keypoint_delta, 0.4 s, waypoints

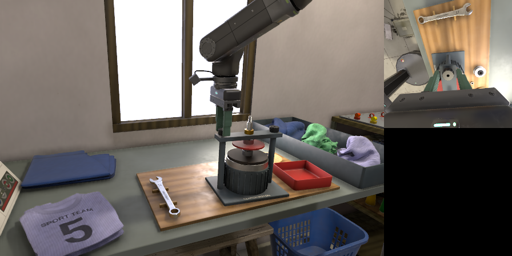R 94 212 731, 1 100 0, -27 0 96, 42. Base. Camera 423, 0 28 96, 100 -2 0

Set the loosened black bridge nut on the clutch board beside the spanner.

R501500499473500541524499462 B500500500
